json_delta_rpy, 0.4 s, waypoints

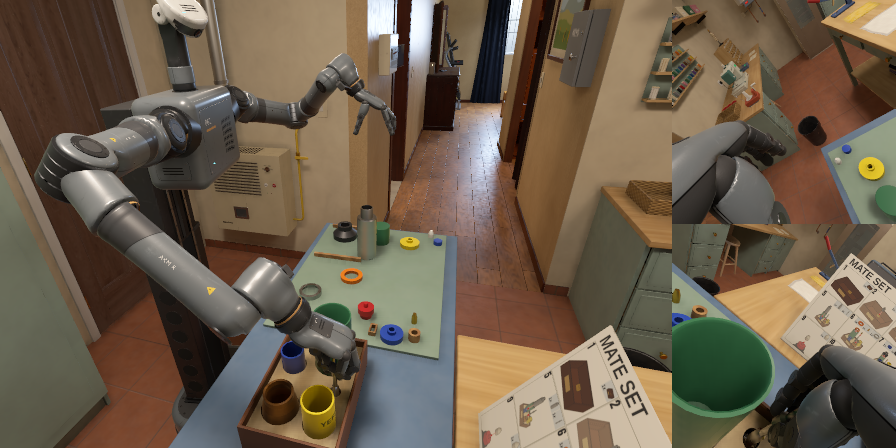R 514 -542 123, 0 5 -100, 100 -8 -1, 7, tips 16 34 123, 24 56 125, 6 58 125, -13 41 57. L 567 215 376, 0 0 -100, -100 0 0, 96, tips 17 13 122, 29 -106 123, 6 -107 125, -18 -107 121. Base. Camera 589 -1009 663, -12 88 -46, 99 11 -4

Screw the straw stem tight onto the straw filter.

{"right": {"position": {"x": -0.4, "y": -0.5, "z": -0.9}, "rotation": {"roll": 0.1, "pitch": 0.0, "yaw": 4.1}, "grip": 0.13, "thumb": {"thumb_x": -0.1, "thumb_y": -3.3, "thumb_z": 0.2}, "index": {"index_x": 0.1, "index_y": 2.6, "index_z": -0.3}, "middle": {"middle_x": 0.0, "middle_y": 2.9, "middle_z": 0.0}, "ring": {"ring_x": 0.0, "ring_y": -1.0, "ring_z": 1.1}}, "left": {"position": {"x": -0.5, "y": -0.4, "z": 0.3}}}
